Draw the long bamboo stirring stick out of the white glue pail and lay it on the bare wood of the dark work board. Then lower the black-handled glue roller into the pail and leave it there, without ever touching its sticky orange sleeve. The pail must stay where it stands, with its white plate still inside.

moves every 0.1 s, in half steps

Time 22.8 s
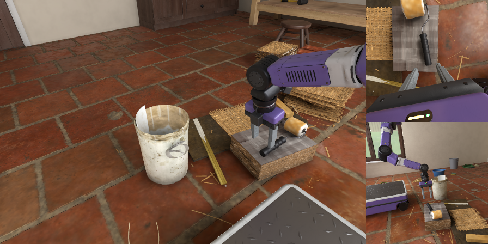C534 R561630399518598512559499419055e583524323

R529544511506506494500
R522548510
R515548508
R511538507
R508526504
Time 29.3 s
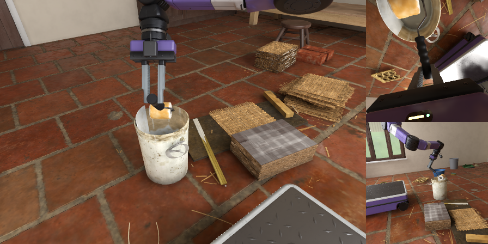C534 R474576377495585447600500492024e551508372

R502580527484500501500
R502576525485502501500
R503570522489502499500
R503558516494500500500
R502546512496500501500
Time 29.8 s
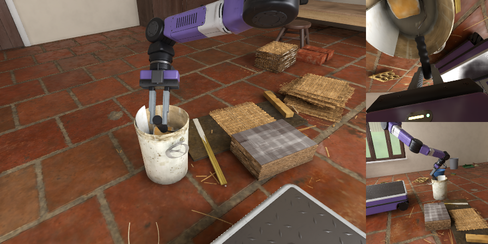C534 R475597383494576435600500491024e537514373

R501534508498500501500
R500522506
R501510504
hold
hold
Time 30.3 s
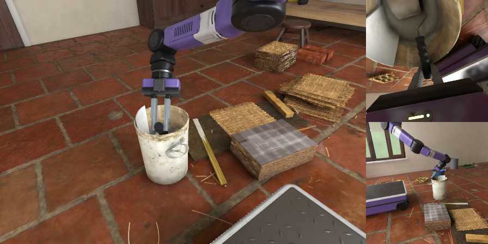C534 R475603384494576435600500491024e532515373

hold
hold
hold
R498496501498500501500
hold
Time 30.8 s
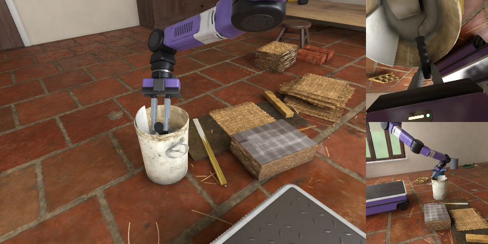C534 R475603384494575434600500491024e532515373

hold
hold
R499498498500500500521
hold
hold
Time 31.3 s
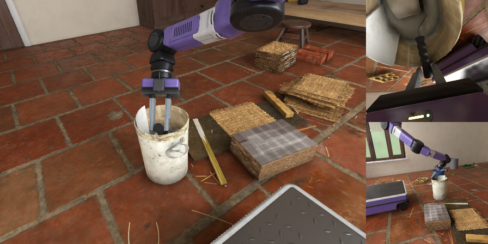C534 R474603384494575434600500491043e531515373

hold
R502492506
R502482514
R502466525
R503446535
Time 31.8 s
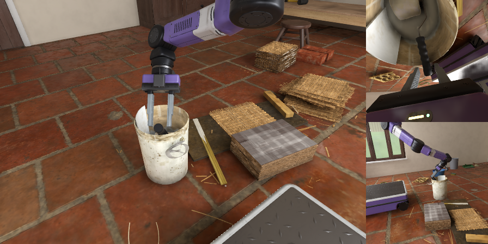C534 R475599387494575434600500491045e531513374

R503426541
R504412537
R504402530
R502396527
R501406521e521444525
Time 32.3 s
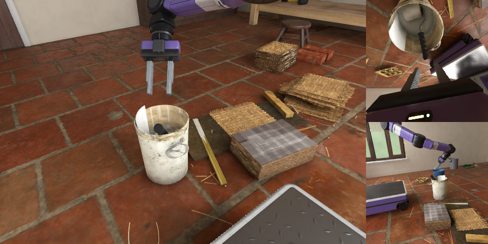C534 R476575396494575435600500491045e536502381

R501424515e514446525
R501450510
R501478504
R500494500
hold
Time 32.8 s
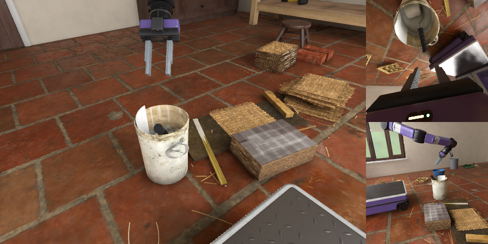C534 R476564399494575434600500491045e538494384

hold
hold
hold
hold
hold
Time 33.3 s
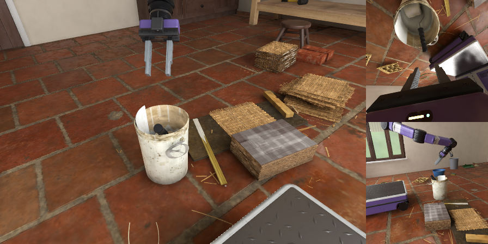C534 R476565399494575434600500491045e538495384

hold
hold
hold
hold
hold
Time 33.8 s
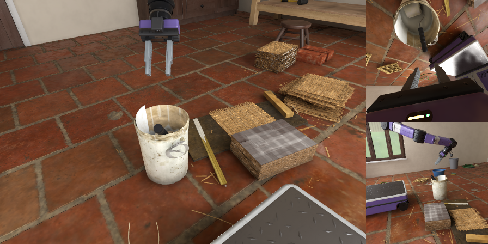C534 R476565399494575434600500491045e538495384

hold
hold
hold
hold
hold
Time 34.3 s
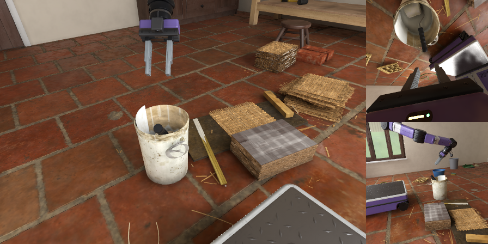C534 R476565399494575434600500491045e538495384

done
